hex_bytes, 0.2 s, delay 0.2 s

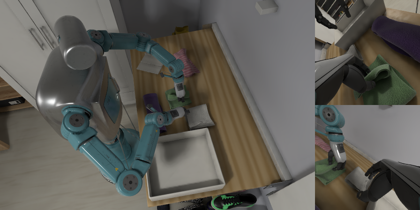R 4 983 559, 6 95 32, 93 -17 33, 51, tips 15 14 124, 21 79 125, 4 80 125. L 18 1089 756, -2 96 27, -25 -27 93, 21, tips 15 -29 124, 21 -65 125, 4 -65 125. Base. Camera 1915, -9 84 54, 99 11 0

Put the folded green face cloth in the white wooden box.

8008008008008008007A08008008008008008008008008008047E07FC8828087F5A6C7FF8188068007EA7FE8007E37FE800800800
